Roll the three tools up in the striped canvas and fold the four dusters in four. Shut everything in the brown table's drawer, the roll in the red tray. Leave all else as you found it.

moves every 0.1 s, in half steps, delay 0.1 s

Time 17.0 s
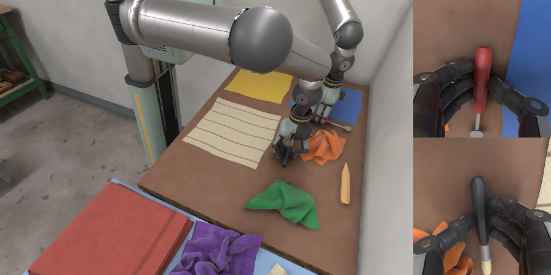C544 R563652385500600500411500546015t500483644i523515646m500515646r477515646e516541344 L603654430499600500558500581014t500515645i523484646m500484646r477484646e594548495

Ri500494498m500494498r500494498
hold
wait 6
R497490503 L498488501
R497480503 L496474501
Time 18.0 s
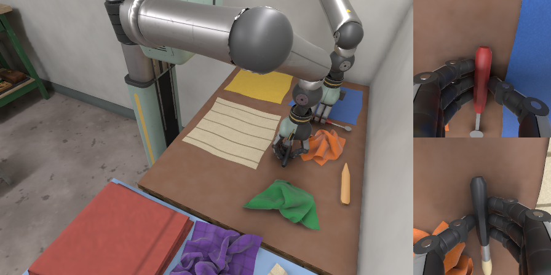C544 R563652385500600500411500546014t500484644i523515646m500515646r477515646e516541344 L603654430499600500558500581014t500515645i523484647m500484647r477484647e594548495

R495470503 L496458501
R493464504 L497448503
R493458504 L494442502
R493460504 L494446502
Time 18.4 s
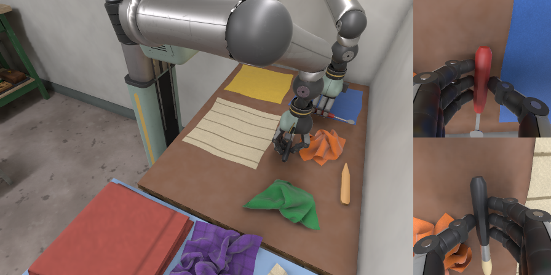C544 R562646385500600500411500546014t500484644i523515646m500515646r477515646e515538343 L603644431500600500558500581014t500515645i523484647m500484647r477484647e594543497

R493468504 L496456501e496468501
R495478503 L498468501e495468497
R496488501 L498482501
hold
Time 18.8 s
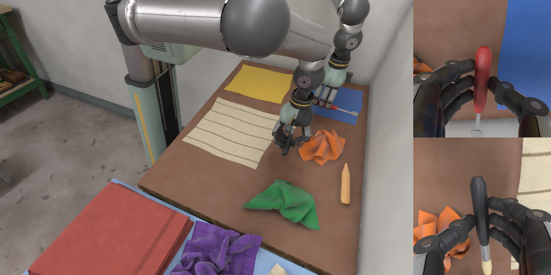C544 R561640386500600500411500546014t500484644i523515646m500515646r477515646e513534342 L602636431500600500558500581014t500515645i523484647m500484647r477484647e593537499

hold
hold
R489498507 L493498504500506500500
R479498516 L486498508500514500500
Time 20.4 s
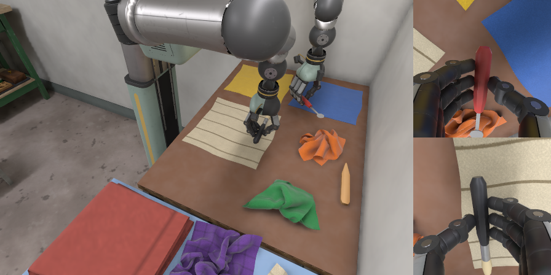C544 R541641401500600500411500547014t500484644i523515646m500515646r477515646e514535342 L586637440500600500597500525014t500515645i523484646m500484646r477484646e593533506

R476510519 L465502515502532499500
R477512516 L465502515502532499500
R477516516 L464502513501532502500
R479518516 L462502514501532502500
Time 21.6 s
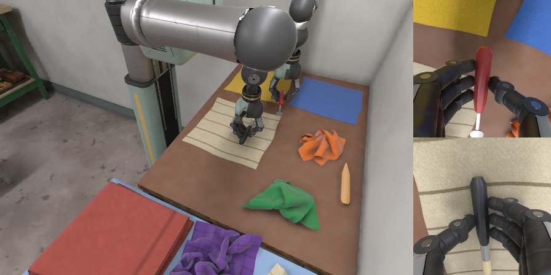C544 R531650408500600500411500547014t500484644i523515646m500515646r477515646e519542346 L568639446500600500596500471014t500516645i523484646m500484646r477484646e593532506

hold
R498502501
R498506501
R498508501
R498508501
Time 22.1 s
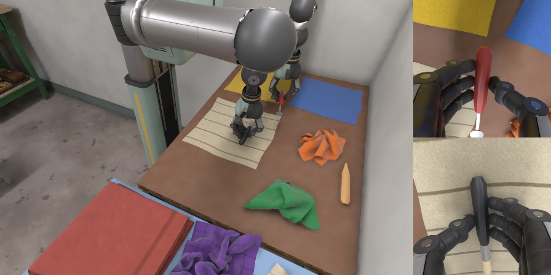C544 R531651408500600500412500547014t500484644i523515646m500515646r477515646e519542346 L568639446500600500596500471014t500516645i523484646m500484646r477484646e593532506

R498508501
R498506501
R498504501
R498498501
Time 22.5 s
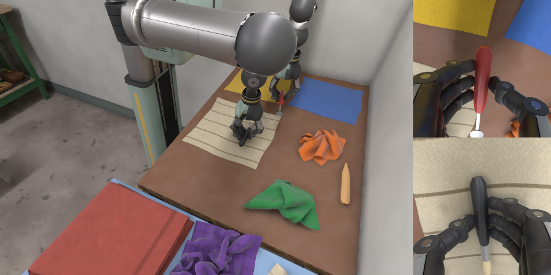C544 R531653408500600500411500547014t500484644i523515646m500515646r477515646e519544346 L568639446500600500596500471014t500516645i523484646m500484646r477484646e593532506

hold
hold
hold
Rt500510497m500493498
hold
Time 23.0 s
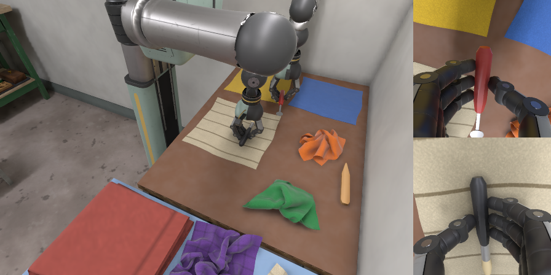C544 R531653408500600500411500547014t500484644i523515646m500515646r477515646e519544346 L568639446500600500596500471014t500516645i523484646m500484646r477484646e593532506

Rt500506498i500497499m500496499r500496499
Rt500501500i500499500m500499500r500499500
Rt500500499i500501500m500501500r500501500
Rt500499500
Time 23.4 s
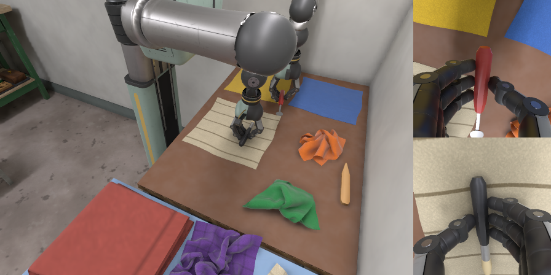C544 R531652408500600500411500547015t500483645i523515646m500515646r477515646e519544346 L568639446500600500596500471014t500516645i523484646m500484646r477484646e593532506

Ri500501500m500501500r500501500
Rt500499500i500501500m500502500r500502500
Rt500496500i500504500m500505500r500504500
Rt500490500i500508500m500508500r500508500
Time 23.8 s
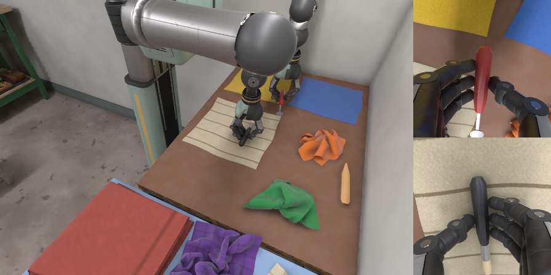C544 R531652408500600500411500547018t500482645i523516646m500517647r477517646e519544346 L568639446500600500596500471014t500516645i523484646m500484646r477484646e593532506

Rt500491500i500508500m500508500r500508500
Rt500494500i500507500
hold
hold
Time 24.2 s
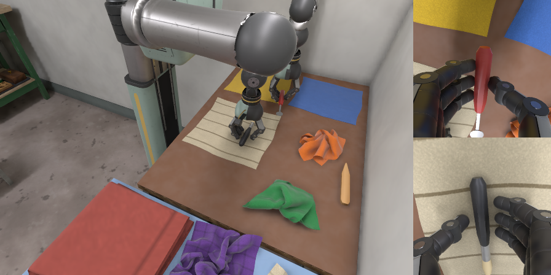C544 R531653408500600500411500547034t500473645i523524646m500525647r477525646e519544346 L568639446500600500596500471014t500516645i523484646m500484646r477484646e593532506

R498498501
hold
hold
R498498501
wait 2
R498480499
R497462497
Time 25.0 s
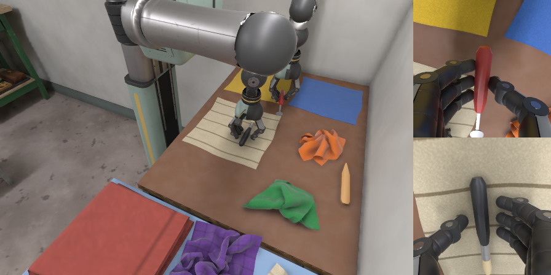C544 R531652408500600500411500547035t500473645i523526646m500526647r477526646e519544346 L568639446500600500596500471014t500516645i523484646m500484646r477484646e593532506

R499456496
R499458498
R498474499
hold
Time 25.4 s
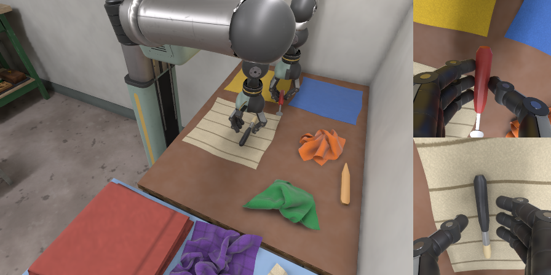C544 R531643408500600500411500546035t500473645i523526646m500526647r477526646e517538345 L568639446500600500596500471014t500516645i523484646m500484646r477484646e593532506

hold
hold
R507490488t500496500i500504500m500504500r500504500 L496498501500502500500
R517482471500498500500t500492500i500507500m500507500r500507500 L492498500
R531474453t500489500i500510500m500510500r500510500 L485498498500504500500
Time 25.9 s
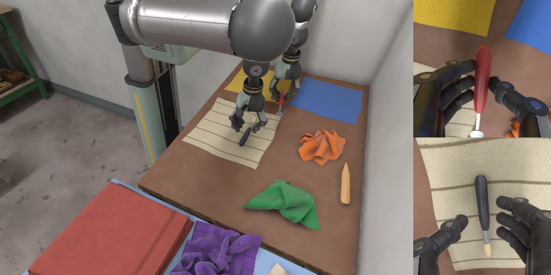C544 R532642406500600500411500546036t500472645i523527646m500526647r477526646e516536344 L568639446500600500595500470014t500516645i523484646m500484646r477484646e593532506

R538470440500498500500t500488500i500511500m500512500r500512500 L480498495500506500500
R546472437t500487500i500512500m500512500r500512500e465476476 L475498492500506500500
R552478439498498499500t500487500i500512500m500512500r500512500e475480484 L473500491500506500500
R555488442498498499500e488490493 L468500490500508500500
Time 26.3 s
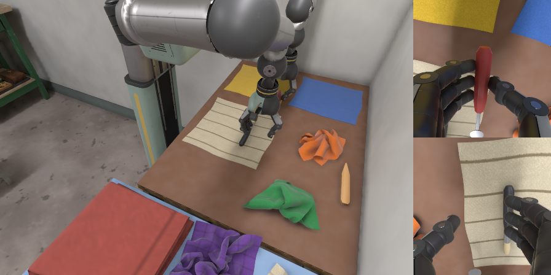C544 R541636394500600501411500545060t500461645i523538646m500539647r477539647e508531338 L564639445500600500594500467014t500516645i523484646m500484646r477484646e593532503

R558496446500498500500 L465500486500506500500
R565498446500496500500 L458500482500506500500
R563500449t500499500 L453502477500506500500
R565500448498498499500 L448502474500506500500
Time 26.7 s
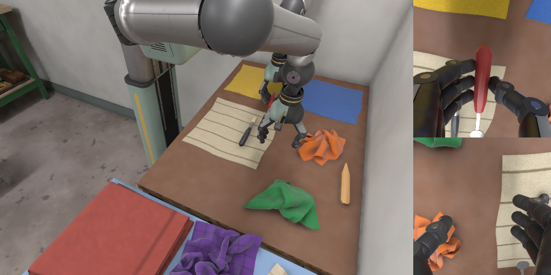C544 R554635382500600500410500543077t500452645i523546646m500546647r477546647e506530337 L557640442500600500593500462014t500516645i523484646m500484646r477484646e592533496

R566500450499498498500 L445504473500506500500
R568502453499496498500e526502522 L444504469498506501500
R569504455 L444506469498506501500
R571504457498498499500 L443508471500506500500
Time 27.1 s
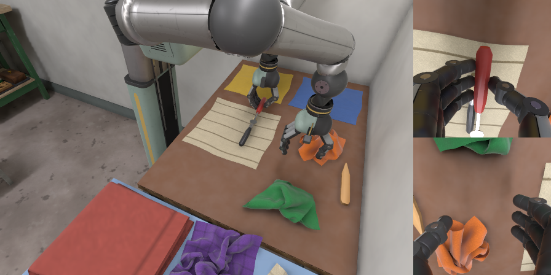C544 R569636371500600500409500541077t500452645i523547646m500546647r477546647e510531340 L546641435500600500591500458014t500516645i523484646m500484646r477484646e590534483

R570510459500498500500 L445510473500506500500e476508438
R567522464 L448514476
R562536469 L451518480
R548534477 L462516483
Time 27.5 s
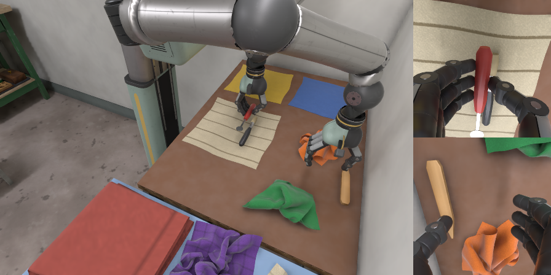C544 R585639362500600501408499540077t500452645i523547646m500546647r477546647e519535348 L534643429500600500589500454014t500516645i523484646m500484646r477484646e584537469

R531526486 L477510490
R515514494 L485504498
hold
hold
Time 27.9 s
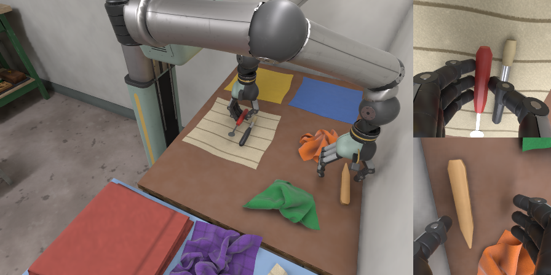C544 R593645358500600501408500540077t500452645i523547646m500546647r477546647e525541354 L528646426500600500589500454014t500516645i523484646m500484646r477484646e581540462

hold
R498498501
hold
L501500502
L501500502
hold
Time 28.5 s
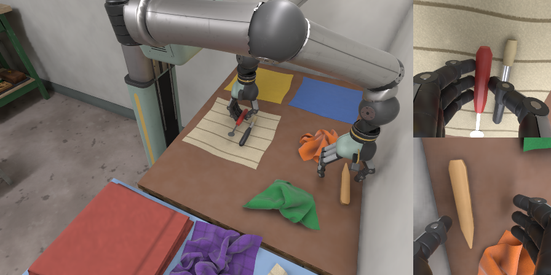C544 R593645358500600500408500540077t500452645i523547646m500546647r477546647e524541353 L528646426500600500589500454014t500516645i523484646m500484646r477484646e581540463

hold
R499504502t500497500i500503500m500503500r500503500 L499504502
R500510500 L499510502
R500518500 L498518501
R500522500 L498522501
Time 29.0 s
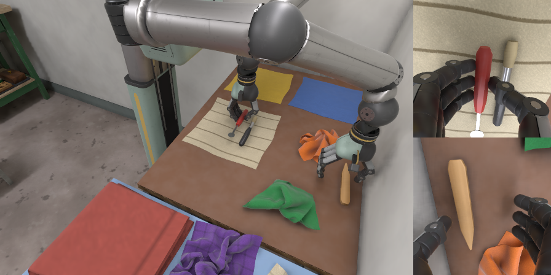C544 R593646358500600500408500540080t500450645i523548646m500548647r477548647e525542354 L528647426500600500589500454014t500516645i523484646m500484646r477484646e582541462

R500520500 L497520503
R501514502 L497514503
hold
hold
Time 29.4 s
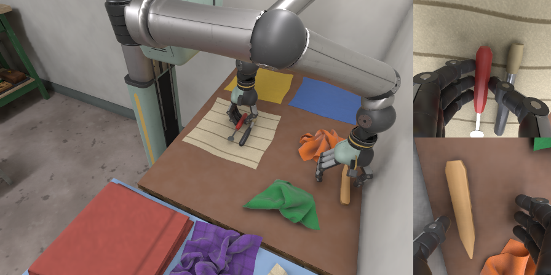C544 R594651357500600500408500540082t500449645i523549646m500549647r477549647e526546355 L528652426500600500589500454014t500516645i523484646m500484646r477484646e581544462

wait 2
R498500501 L499500502
R498502501 L499502502
R497506503 L499506502
R497506503 L499508502
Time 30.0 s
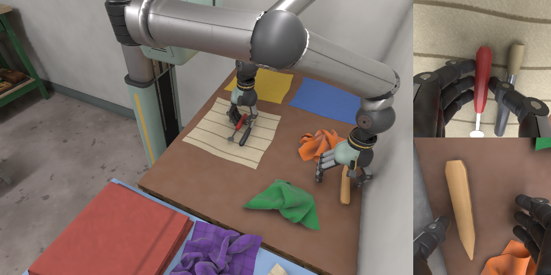C544 R594651357500600500408500540082t500449645i523549646m500549647r477549647e526546355 L528652426500600500589500454014t500516645i523484646m500484646r477484646e581545462

R499506502 L499508502
R499506502 L498506501
R499496502 L499498502t500487494i500506498m500506498r500506498
R498494501
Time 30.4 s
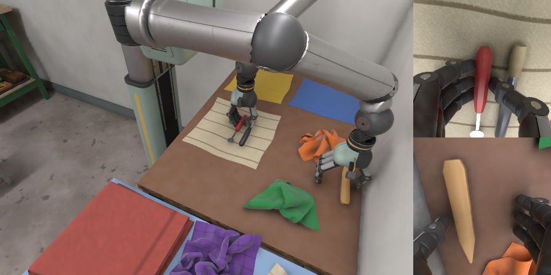C544 R594653357500600500408500540082t500449645i523549646m500549647r477549647e526547355 L528654426500600500589500454014t500516645i523484646m500484646r477484646e581546461

hold
hold
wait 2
Lt500488495
Lt500491497i500504499m500504499r500505499
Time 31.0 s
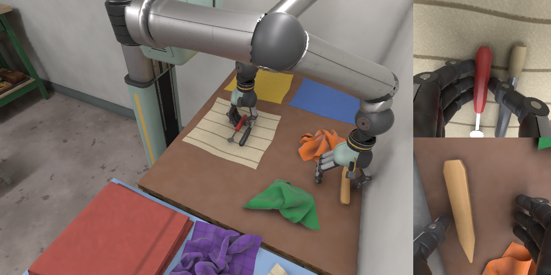C544 R594652357500600500408500540082t500449645i523549646m500549647r477549647e526547355 L528653426500600500589500454014t500515644i523484646m500484646r477484646e581546461

R497502503 Lt500499499i500500499m500500499r500500499
R497504503 Lt500506500i500496500m500496500r500497500
R498504501 L498498501t500507500i500496500m500496500r500496500
R499498502 Lt500507500r500496500
Lt500504500r500498500
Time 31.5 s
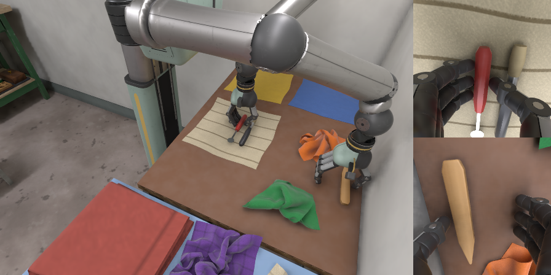C544 R594653357500600500408500540083t500449645i523549646m500550647r477550646e526547355 L528653426500600500589500454020t500519645i523481646m500481646r477482646e581546461

hold
R498498501
L499500502
Lt500499500
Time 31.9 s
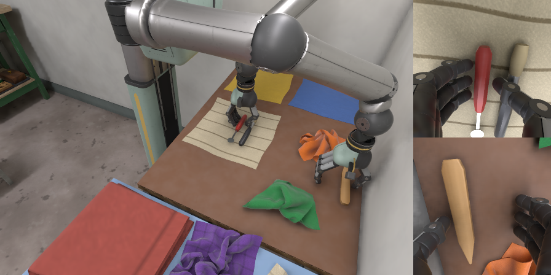C544 R594653358500600500408500540083t500449645i523549646m500550647r477550646e526547355 L528653426500600500589500454025t500523645i523480646m500480646r477480646e581546461

hold
hold
Rt500503500i500498500m500498500r500498500 L499488502
R498498501498500501500t500507500i500494500m500495500r500495500 L499476502
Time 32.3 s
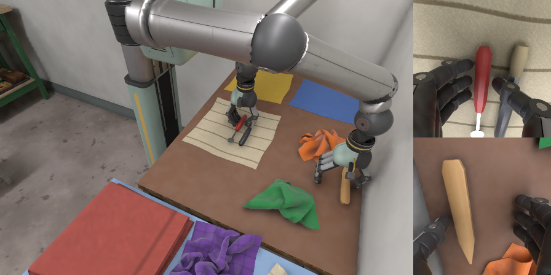C544 R594653357500600500408500540083t500449645i523549646m500550647r477550646e526547355 L528653426500600500589500454025t500522645i523480646m500480646r477480646e581546461

Rt500506500 L500464500
Rt500504500i500494500m500495500r500495500 L501456502
Ri500495500m500495500r500495500 L510456508
Ri500495500m500495500r500495500 L521462511
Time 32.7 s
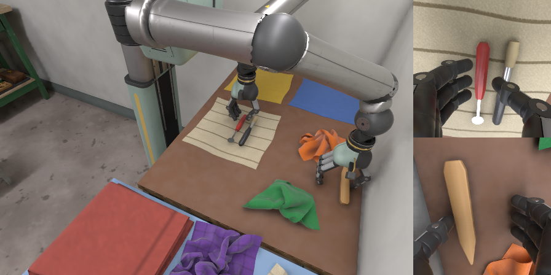C544 R594653357500600500408500540073t500454645i523543646m500544647r477545646e526547356 L528645427500600500589500454025t500522645i523480646m500480646r477480646e582541463

Rt500502500i500495500m500495500r500495500 L531470515
Rt500504500i500495500m500495500r500495500 L538480517
Rt500505500i500495500m500495500r500495500 L542486520
Rt500505500i500495500m500495500r500495500 L544490520
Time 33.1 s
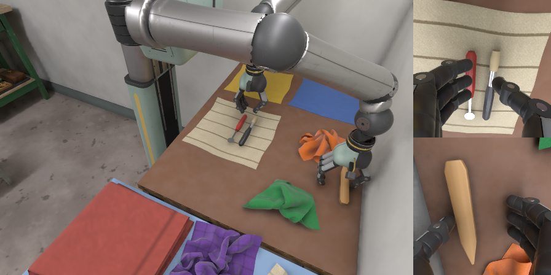C544 R594653357500600500408500540065t500456645i523538646m500539647r477541646e526547356 L536640430500600500589500454025t500522645i523480646m500480646r477480646e585535471

Rt500505500i500495500m500495500r500495500 L544492518
Rt500505500i500495500m500495500r500495500 L544496518
Rt500505500i500495500m500495500r500495500 L544498518
Rt500505500i500495500m500495500r500495500 L544500518
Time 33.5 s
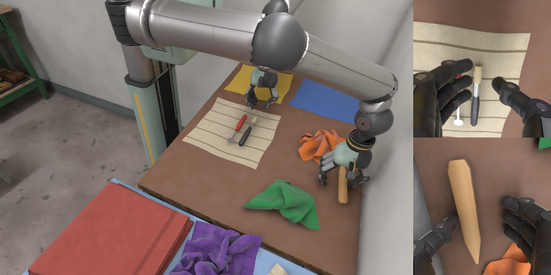C544 R594653357500600500408500540055t500461645i523532646m500534647r477536646e526547356 L546638434500600500589500454025t500522645i523480646m500480646r477480646e589534481

Rt500505500i500495500m500495500r500495500 L543500516e508492537
Rt500505500i500495500m500495500r500495500 L545498515
Rt500505500i500495500m500495500r500495500 L547498515
Rt500505500i500495500m500495500r500495500 L543498514
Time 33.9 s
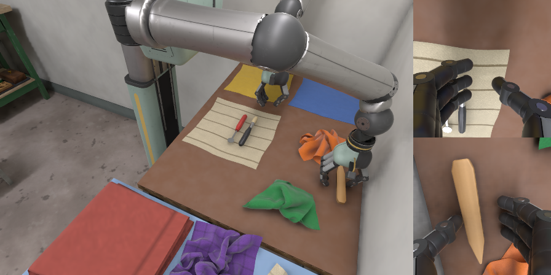C544 R594653357500600500408500540045t500466645i523527646m500529647r477531646e526547356 L556638437500600500589500454025t500522645i523480646m500480646r477480646e591532491

Rt500505500i500495500m500495500r500495500 L534498512
Rt500505500i500495500m500495500r500495500 L525500508
R496498501t500505500i500496500m500495500r500495500 L511500503
Rt500505500i500496500m500495500r500496500
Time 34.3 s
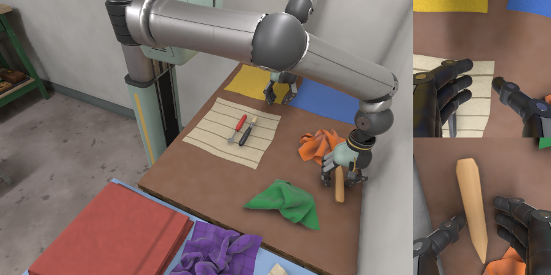C544 R594653357500600500408500540034t500471645i523521646m500523647r477526646e526547356 L563639439500600499589500454025t500522645i523480646m500480646r477480646e592532497

Rt500505500i500496500m500495500r500496500
R498498501t500505500i500496500m500495500r500496500 L498498501
Rt500505500i500496500m500495500r500496500
Rt500505500i500496500m500495500r500496500
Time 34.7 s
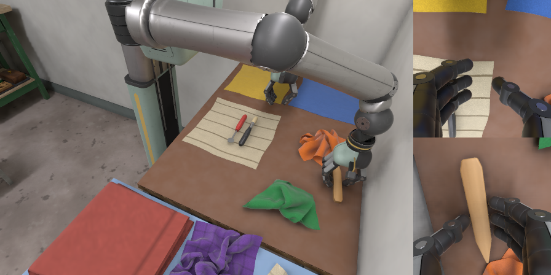C544 R594653357500600499408500540024t500476645i523517646m500517647r477521646e526547355 L563639439500600500589500454025t500522645i523480646m500480646r477480646e592532498

Rt500501500i500496500m500499500r500496500
Ri500498500r500496500 L496498499
Ri500501500r500496500
Rt500502499i500499499m500498499r500501500
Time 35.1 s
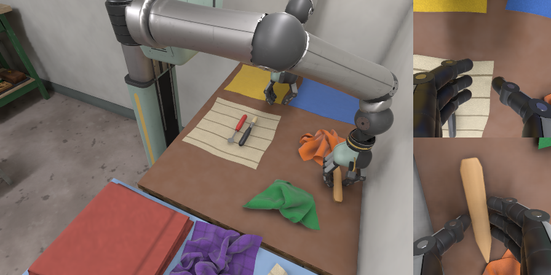C544 R594653357500600499408500540022t500477645i523515647m500516647r477518647e526547356 L563638439500600500589500454025t500522645i523480646m500480646r477480646e592532497

Rt500508498i500496499m500496499r500499499
Rt500512496i500494498m500494498r500496498
R496496501t500515495i500493498m500492498r500493498
R496490501
R496486501
